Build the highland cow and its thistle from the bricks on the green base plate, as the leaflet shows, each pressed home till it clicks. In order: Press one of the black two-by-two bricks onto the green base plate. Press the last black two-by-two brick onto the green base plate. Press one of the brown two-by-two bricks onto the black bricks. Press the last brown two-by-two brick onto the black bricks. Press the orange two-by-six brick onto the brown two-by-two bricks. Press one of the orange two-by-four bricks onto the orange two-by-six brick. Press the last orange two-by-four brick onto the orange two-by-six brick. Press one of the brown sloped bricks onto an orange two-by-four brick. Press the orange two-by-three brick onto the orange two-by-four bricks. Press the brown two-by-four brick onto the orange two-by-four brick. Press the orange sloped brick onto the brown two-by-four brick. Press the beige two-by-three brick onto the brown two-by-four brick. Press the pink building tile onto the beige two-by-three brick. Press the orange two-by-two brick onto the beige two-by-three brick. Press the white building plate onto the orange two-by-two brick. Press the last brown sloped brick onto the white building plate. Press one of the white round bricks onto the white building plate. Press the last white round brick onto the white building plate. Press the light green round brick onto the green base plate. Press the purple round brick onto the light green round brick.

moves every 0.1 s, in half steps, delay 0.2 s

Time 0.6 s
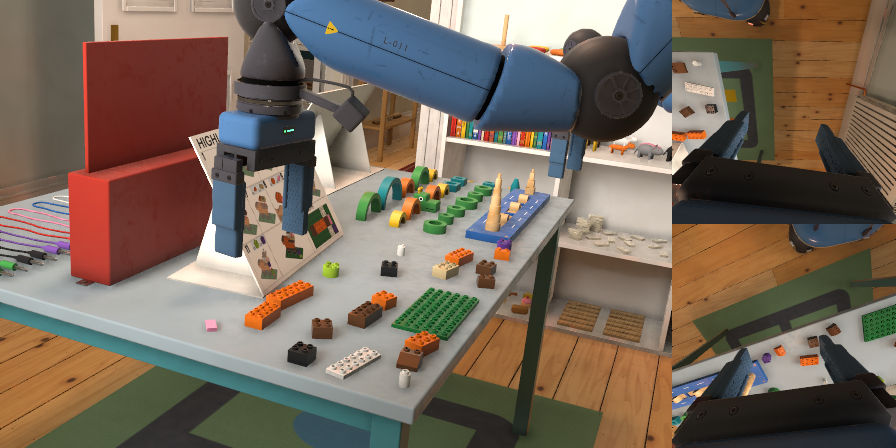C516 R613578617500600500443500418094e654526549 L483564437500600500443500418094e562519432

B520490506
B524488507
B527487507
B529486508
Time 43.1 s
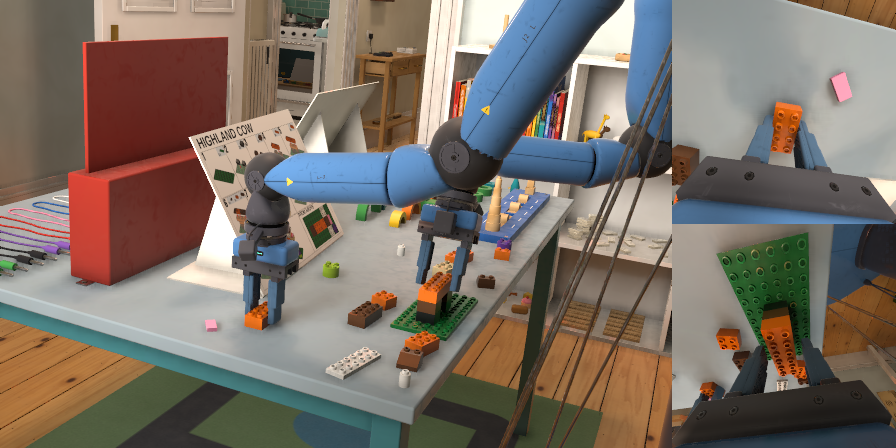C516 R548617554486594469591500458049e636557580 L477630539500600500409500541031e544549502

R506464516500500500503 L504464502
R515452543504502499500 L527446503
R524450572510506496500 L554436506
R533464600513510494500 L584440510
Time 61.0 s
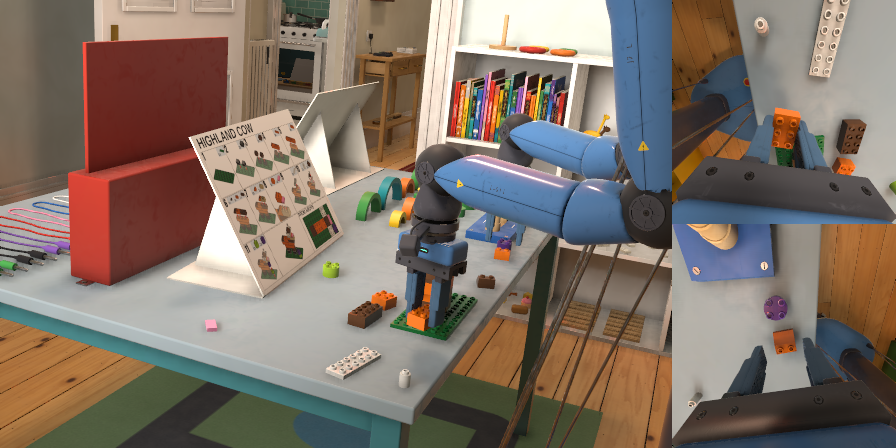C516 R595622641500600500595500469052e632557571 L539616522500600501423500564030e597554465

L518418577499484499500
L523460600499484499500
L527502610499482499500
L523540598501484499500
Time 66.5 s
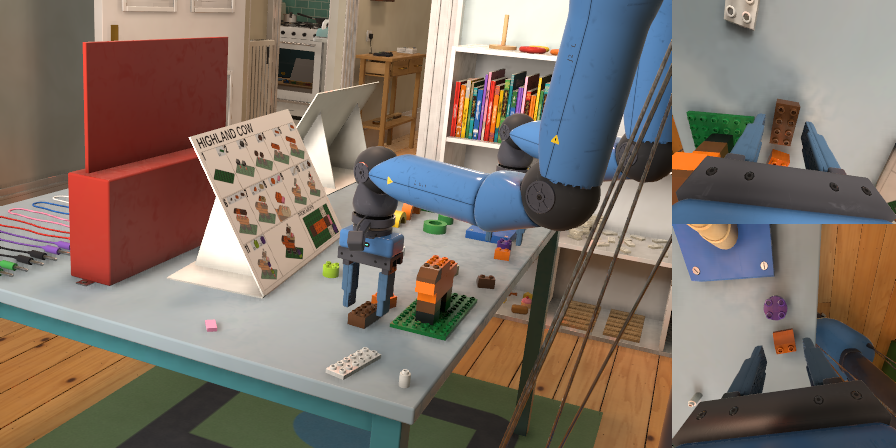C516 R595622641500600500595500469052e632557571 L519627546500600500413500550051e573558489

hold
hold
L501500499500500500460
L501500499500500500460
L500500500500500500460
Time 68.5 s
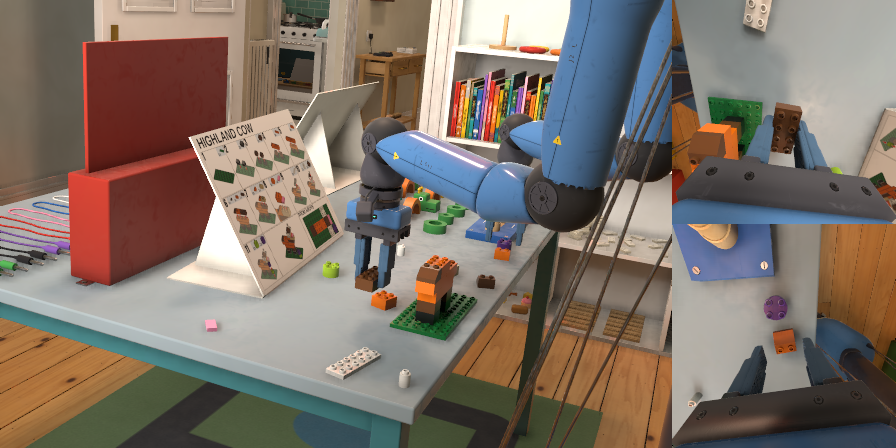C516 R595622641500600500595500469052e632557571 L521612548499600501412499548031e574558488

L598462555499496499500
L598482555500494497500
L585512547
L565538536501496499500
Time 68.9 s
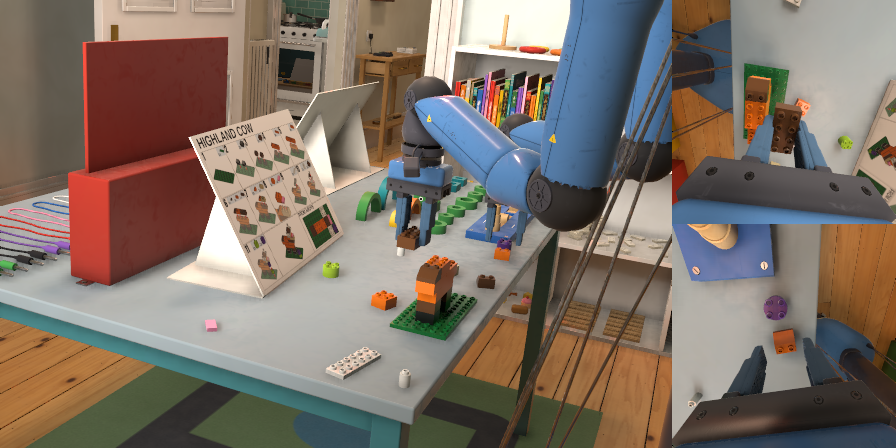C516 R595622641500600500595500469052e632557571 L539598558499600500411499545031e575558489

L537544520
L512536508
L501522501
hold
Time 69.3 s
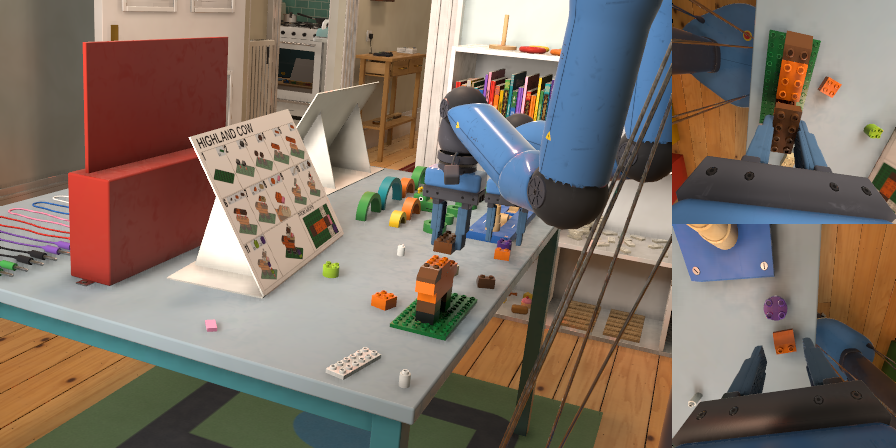C516 R595622641500600500595500469052e632557571 L553604566500600500409500542031e576558491

hold
hold
R501518501 L499504496
R501534501500498500500 L496508493
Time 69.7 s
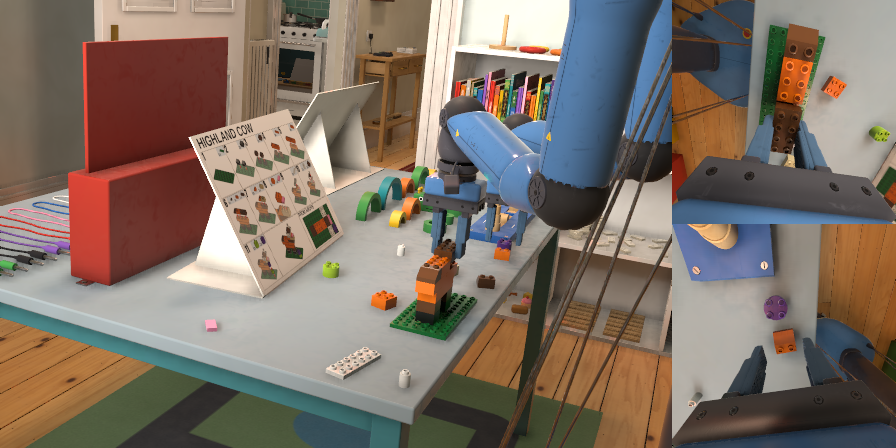C516 R595622641500600500595500469052e632557571 L553606566500600500409500542031e576558490

R503534500 L497508494
R503526500 L500506497
R500514500 L500506500
R500504500 L500508500
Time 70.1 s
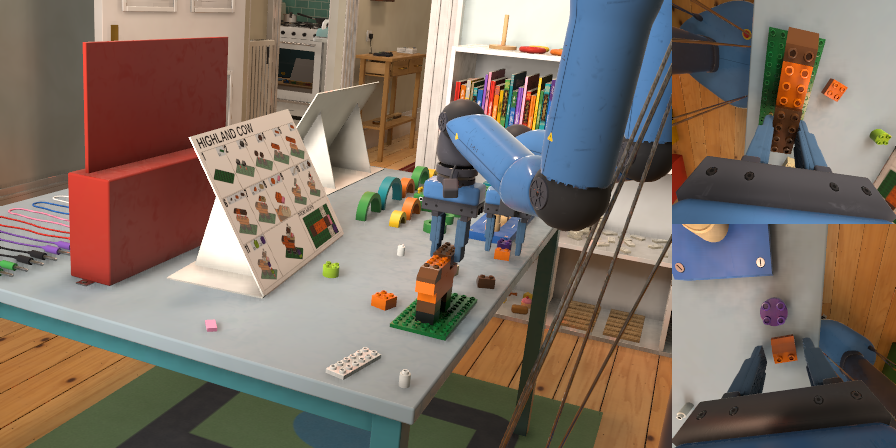C516 R595628641500600500595500470052e632557571 L553608565500600500409500542031e576558489

L500512500
L500518500
L500518500
hold
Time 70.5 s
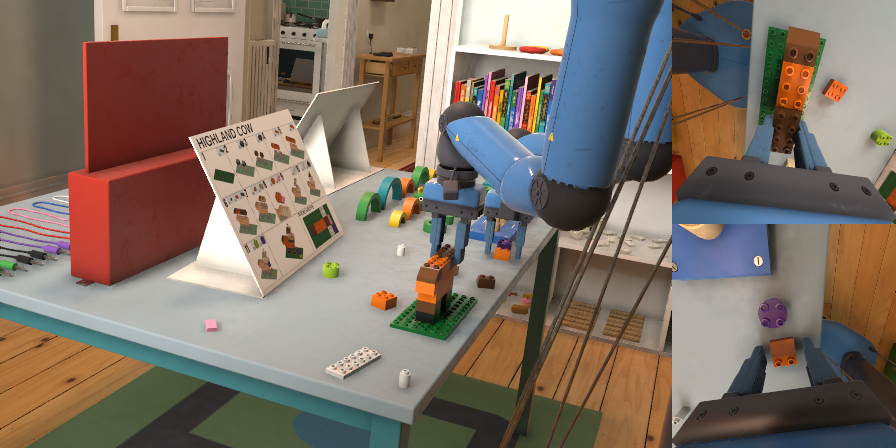C516 R595629641500600500595500470052e632557571 L553609565500600500409500542031e576558489

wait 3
R499500501
hold
L500514500
hold
hold
R499500501500500500460 L500506500500500500508
R499500501500500500460 L500500500500500500518
R499500501500500500460
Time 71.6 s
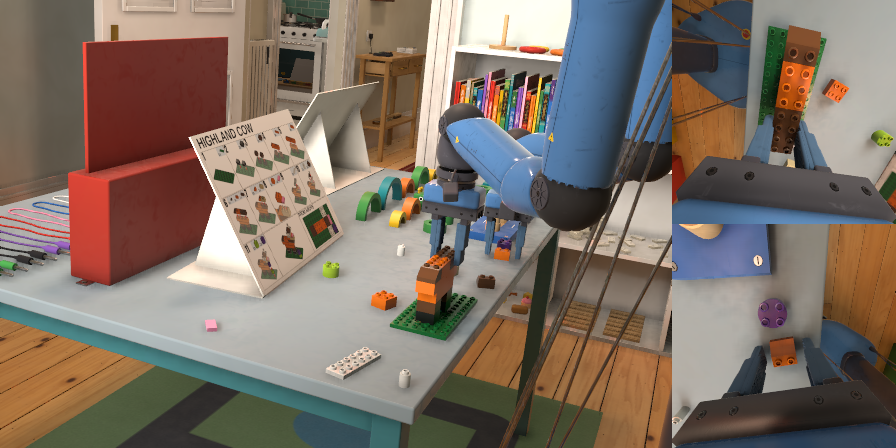C516 R595629641500600500595500470052e632557571 L553609565500600500409500542031e576558489

hold
hold
R500498500500500500463
hold
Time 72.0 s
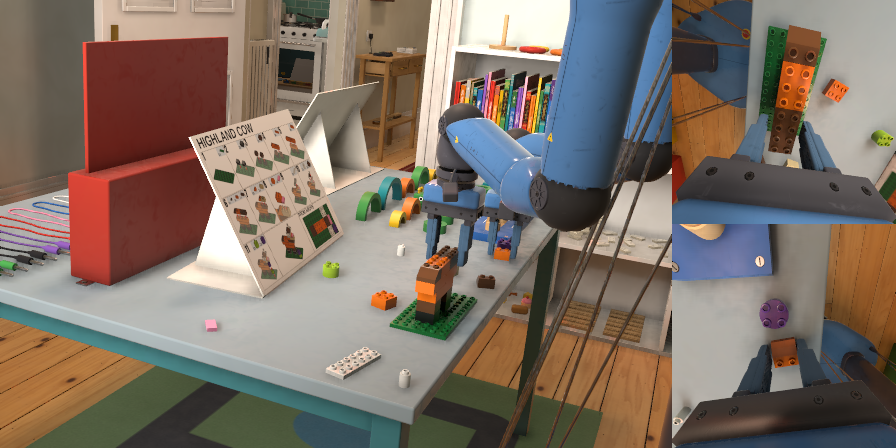C516 R595629641500600500595500470031e632557571 L553609565500600500409500542049e576558489

R500500500
hold
hold
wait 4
R501500499
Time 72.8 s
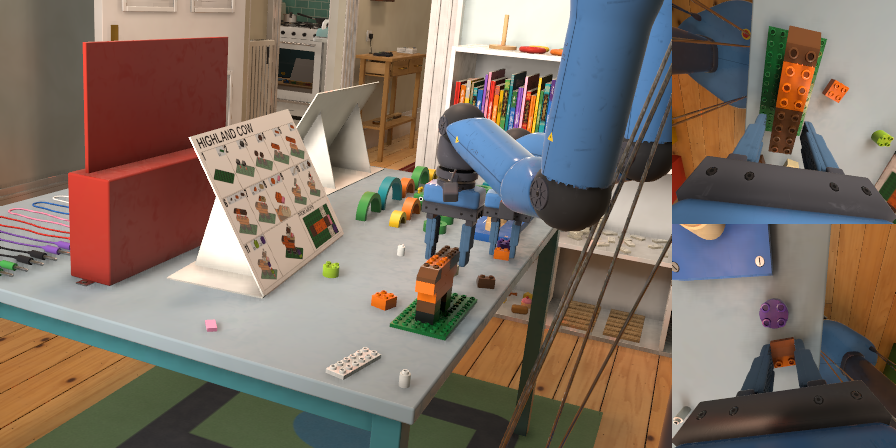C516 R595629641500600500595500470031e632557571 L553609565500600500409500542049e576558489

hold
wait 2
R500484500 L500480500
R499466499500506500500 L495462497500502500503
R495456491500524500500 L468450488500510500500
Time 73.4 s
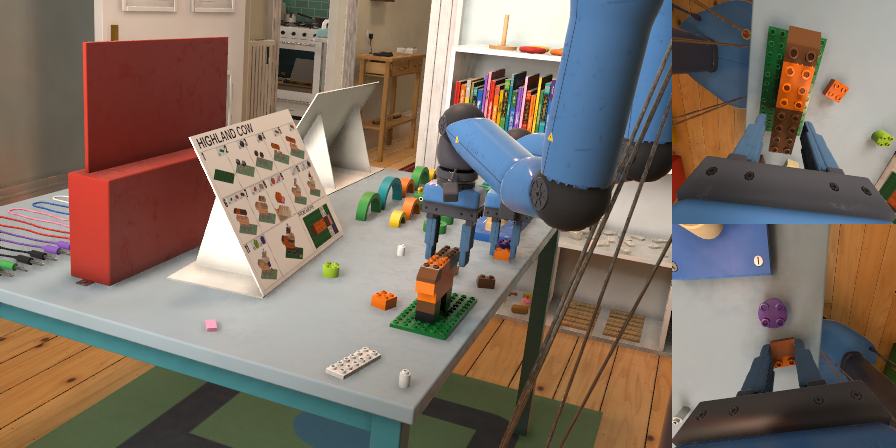C516 R595629641500600500595500470031e632557571 L553609565500600500409500542049e576558489

R490454480500542500500 L436448477500518500500
R482456465499554501500 L406468467500524500500
R476462455499560501500 L386494457499528499500
R470468449500560500500 L379510455500530500500
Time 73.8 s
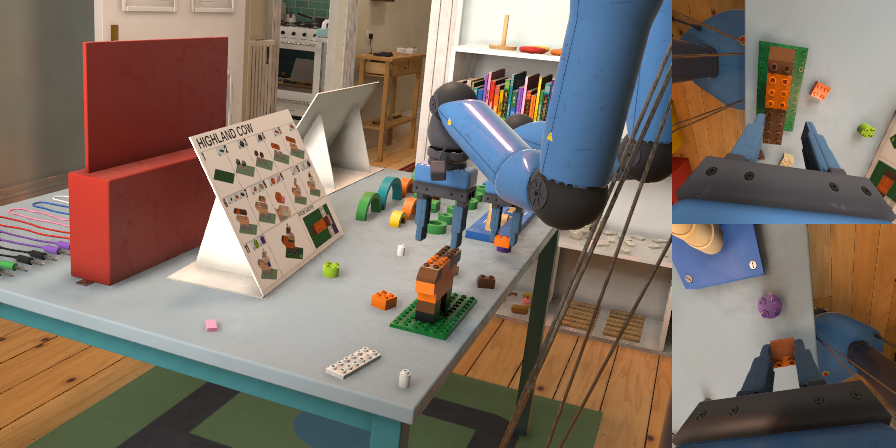C516 R594621639500600501589500454031e633557569 L546599563500600500413500549052e575558490

R469474444499560499500 L379516455499530501500
R469478444499562501500 L379518455499528501500
R469480444499562501500 L378518457500528503500
R469480444499562501500 L378518457500530503500
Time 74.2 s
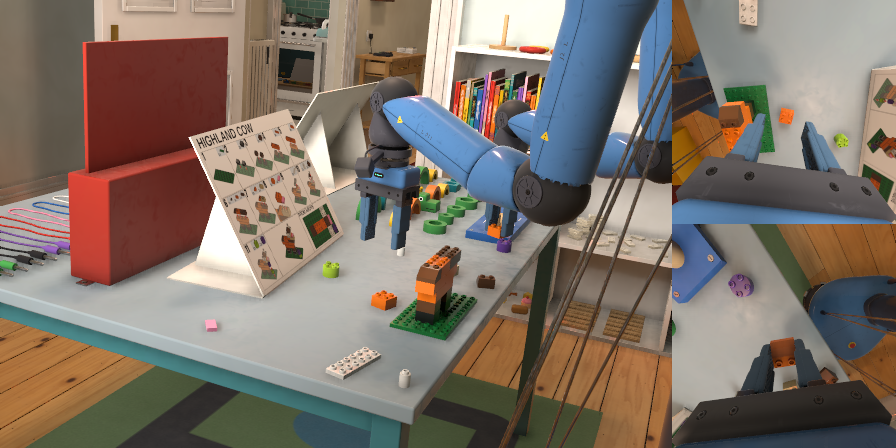C516 R588613628501600501559500420031e638556566 L520600553501600500425501566052e570557493

R469480444499562501500 L378518457500530503500
R468480443499562501500 L379518455499530501500
R468478443499562501500 L379518455499530501500
R468478443499562501500 L378524457500530503500
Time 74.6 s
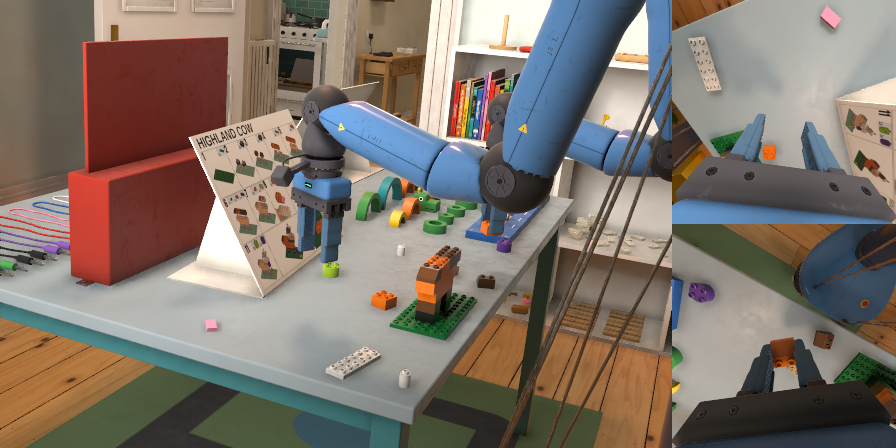C516 R581609616500600501516501401031e644555566 L494604543501600500442500581052e558554497

R469480444497562500500 L385534458500528503500
R469480444497562500500 L401550465501528501500
R468478443499562501500 L423564475501524501500
R466478444499562501500 L457560485500516503500
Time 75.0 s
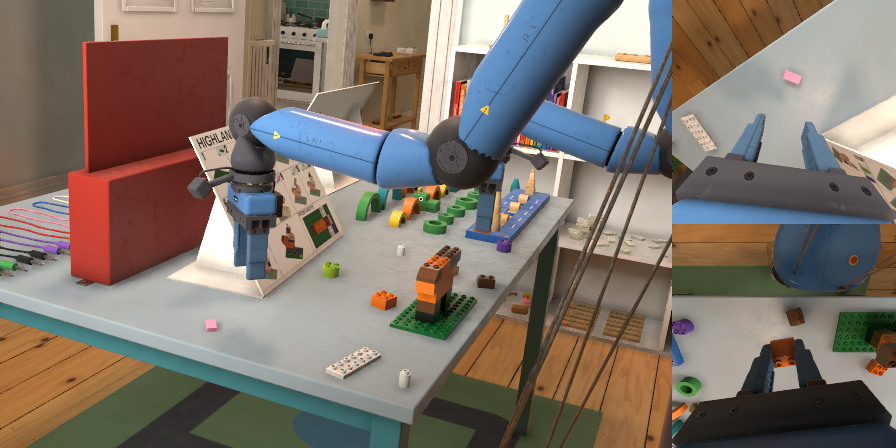C516 R574604603500600501469501405031e647555571 L468610534501600500461500592052e540548501

R466480444497562500500 L486544494500510503500
R469480444497562500500 L500524500
R471478443500562500500
R468478443500562500500
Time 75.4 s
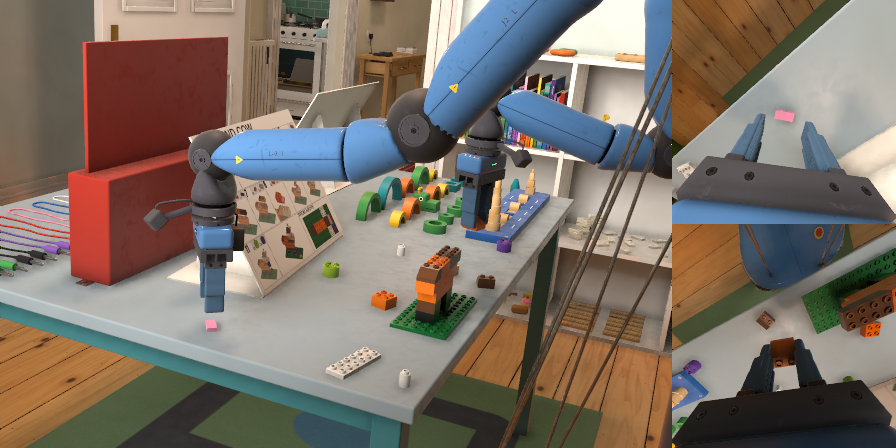C516 R567599591500600500430500429031e644556576 L457622530501600500474500596052e529541502

R465480443499562501500
R466484442499562501500
R468488443499562501500
R468494443497562500500
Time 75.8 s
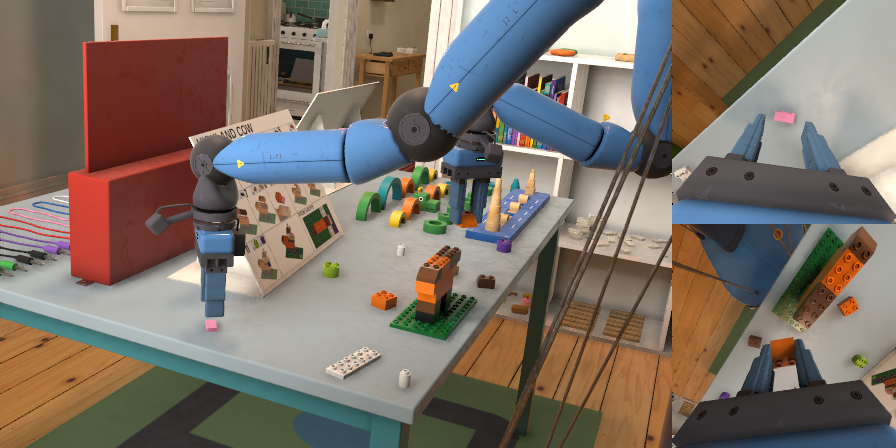C516 R560595579500600501405500469031e637557579 L458623530500600500474500597052e529541502

R468502443497562500500
R476518455500558500500
R483534469500550500500 L500500500
R492536485499534501500
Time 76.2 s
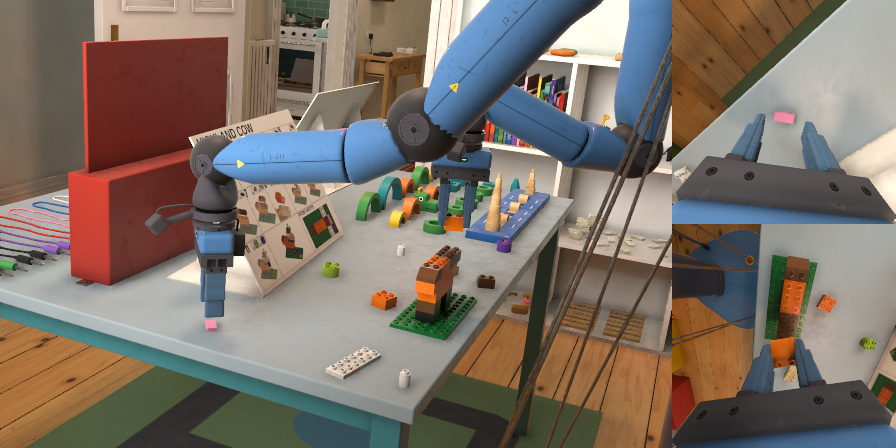C516 R553594566500600500401500515031e629558579 L458623530500600500474500597052e529541502

R499530496499518501500
R500516500500508500500
hold
hold
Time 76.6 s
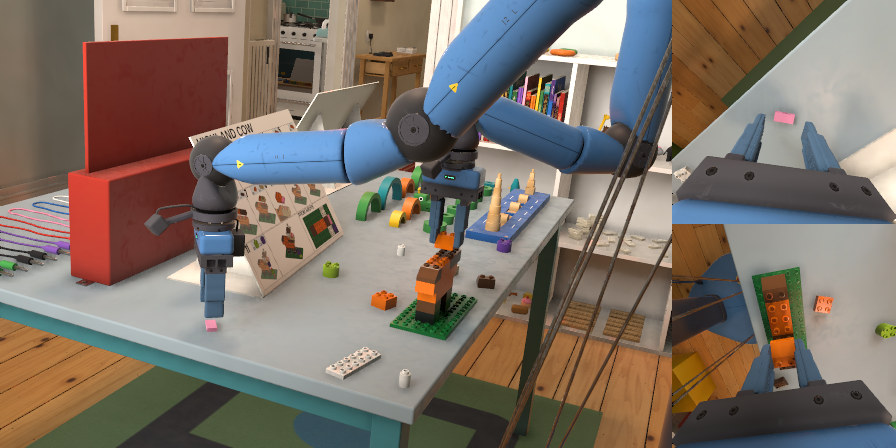C516 R551601562500600500409500541031e627558579 L458623530500600500474500597052e529541502

hold
R501504501
R501506501
R500506500
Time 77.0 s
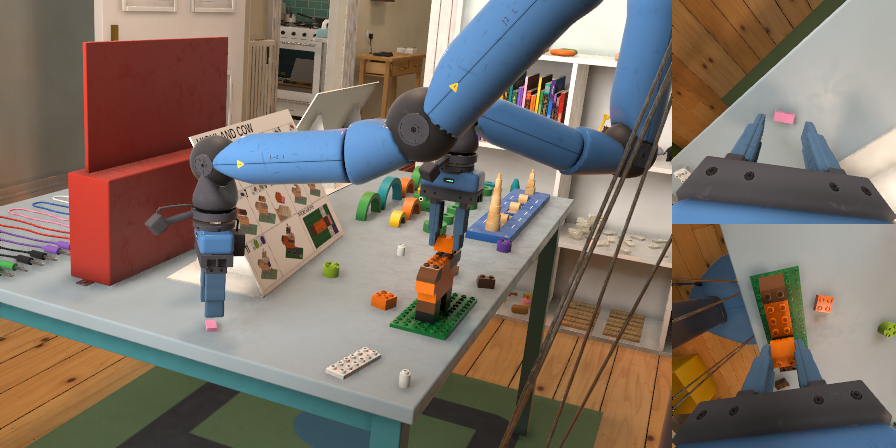C516 R551601562500600500409500542031e627558579 L458623530500600500474500597052e529541502

R500506500
R500506500
R500508500
R500512500
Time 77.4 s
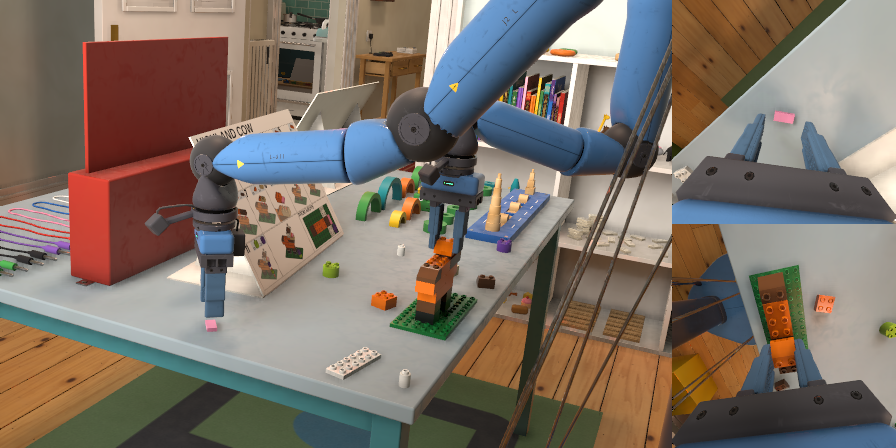C516 R551603562500600500409500542031e627558579 L458623530500600500474500597052e529541502

R500516500
R500516500
hold
hold
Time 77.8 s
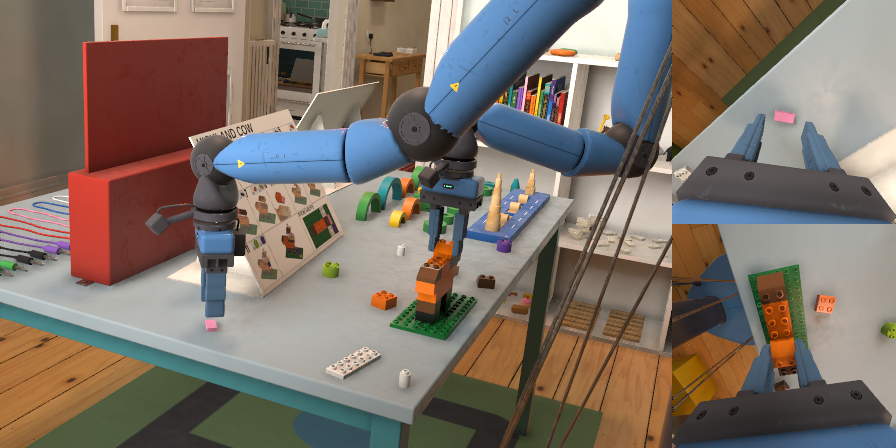C516 R551604562500600500409500542031e628558579 L458623530500600500474500597052e529541502

R500506500500500500508
R500500500500500500518
hold
hold
hold
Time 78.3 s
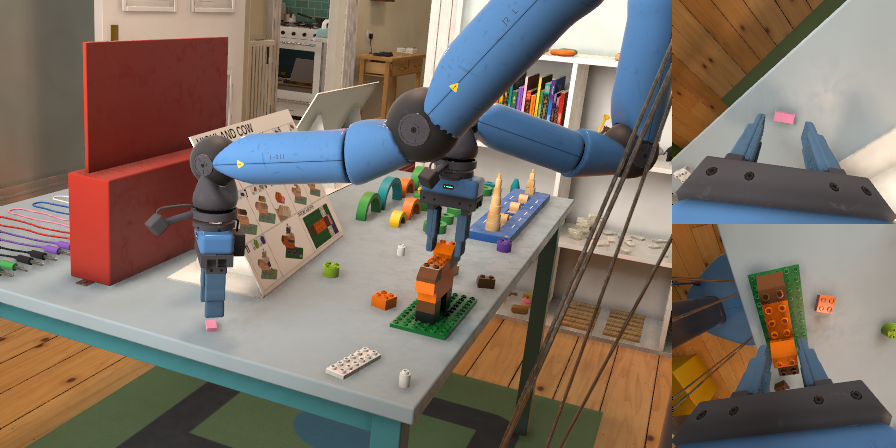C516 R551604562500600500409500542046e628558579 L458623530500600500474500597052e529541502

hold
hold
hold
R500484500
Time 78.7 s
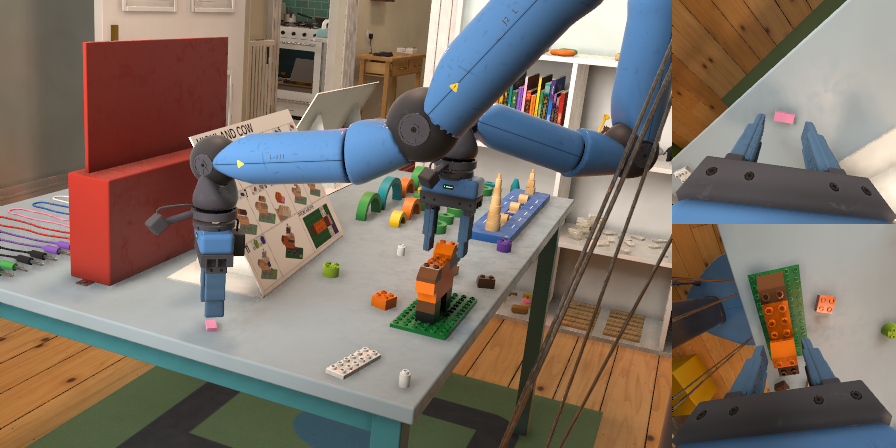C516 R551604562500600500409500542049e628558579 L458623530500600500474500597052e529541502

R501468504500500500503
R504458526500504500500
R511458552500508500500
R517484582500512500500
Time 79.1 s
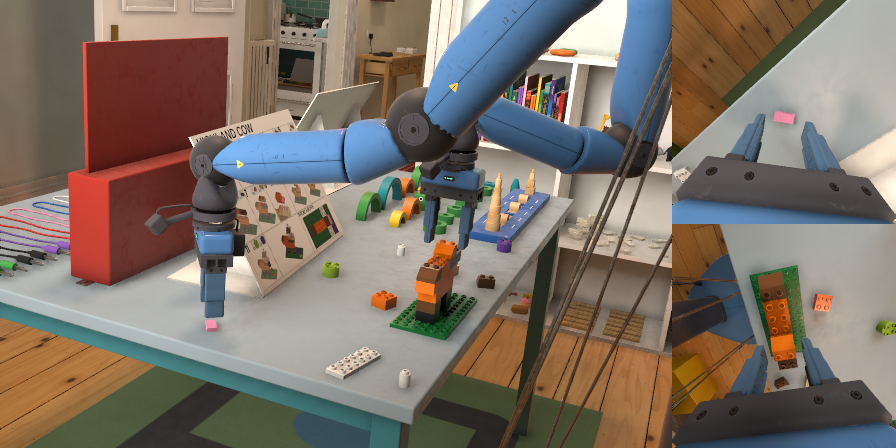C516 R551599563500600500409500542049e627558579 L458623530500600500474500597052e529541502

R520514603500514500500
R521534610500516500500
R521544607501516499500
R523554603501516499500
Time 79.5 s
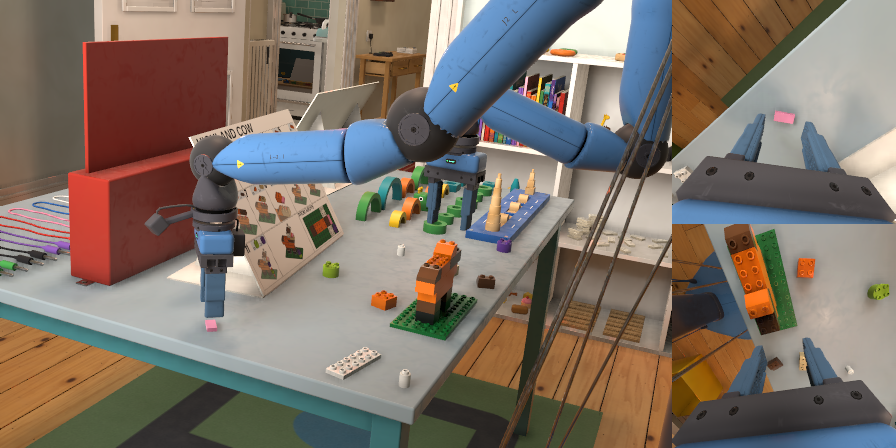C516 R555598582500600499414500551052e632558579 L458623530500600500474500597052e529541502

R519562596503516500500
R514572576503514500500
R510574550503512500500
R506560527503508500500
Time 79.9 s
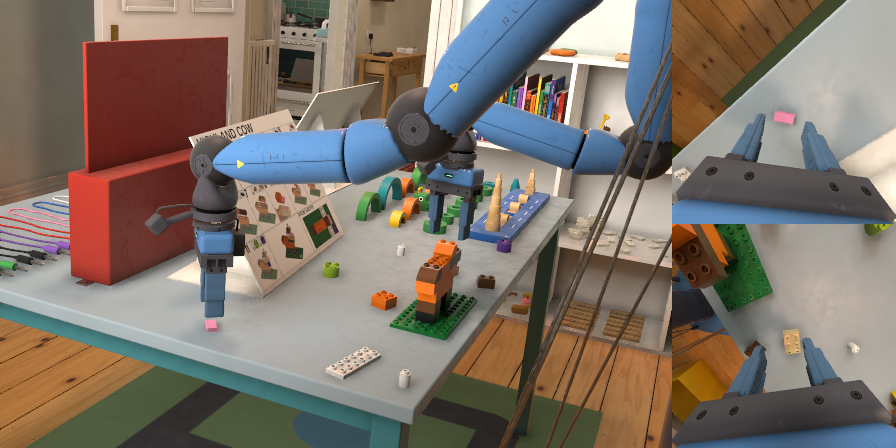C516 R559610603500600499421501561052e634558577 L458623530500600500474500597052e529541502

R501540510
R500520500
hold
hold
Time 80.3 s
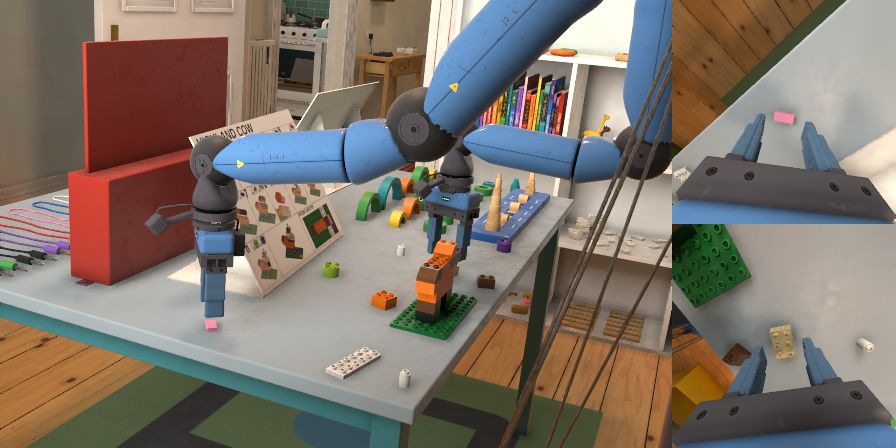C516 R560622608500600500424501565052e633558577 L458623530500600500474500597052e529541502

hold
R501520501
R501536501
R501536501
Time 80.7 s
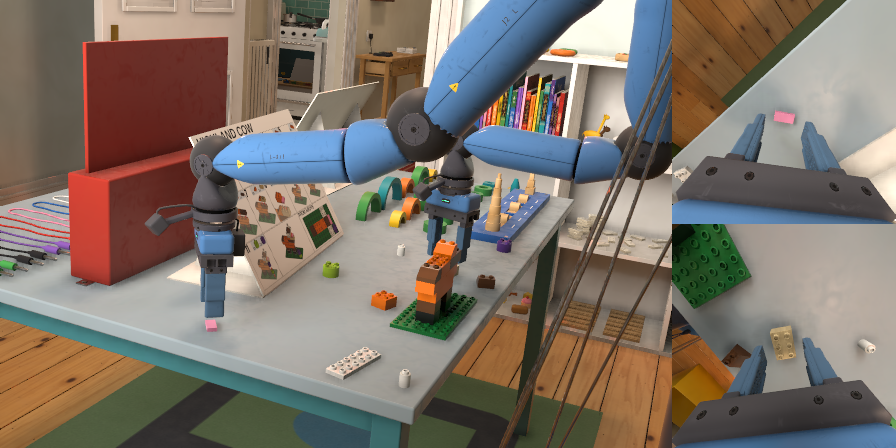C516 R560622608500600500424500564052e633558577 L458623530500600500474500597052e529541502

R503526500
R503514500499498501500
hold
R501500499500500500500
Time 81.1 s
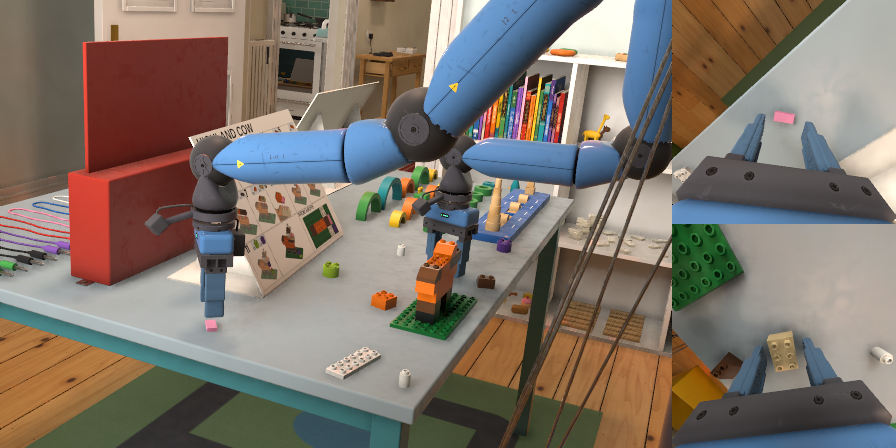C516 R560629608500600500423500564052e633558577 L458623530500600500474500597052e529541502

R501500499500500500460
R500500500500500500460
R500500500500500500460
hold
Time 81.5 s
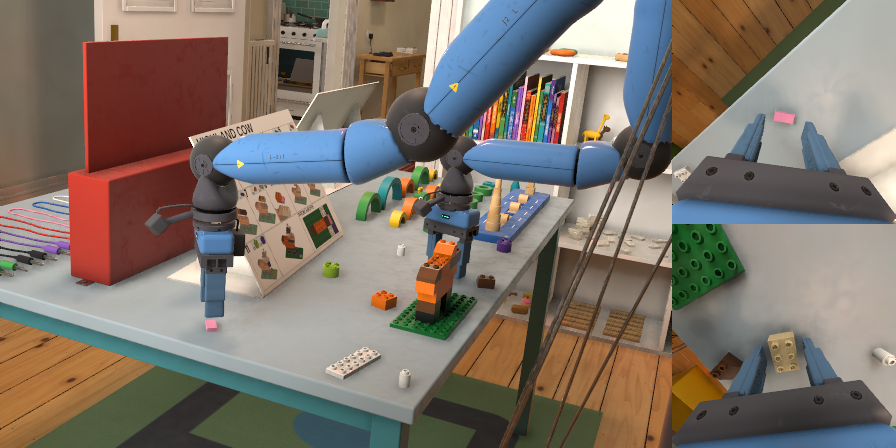C516 R560630608500600499423500564052e633558577 L458623530500600500474500597052e529541502

R500500500500500500460
R500500500500500500469
hold
hold
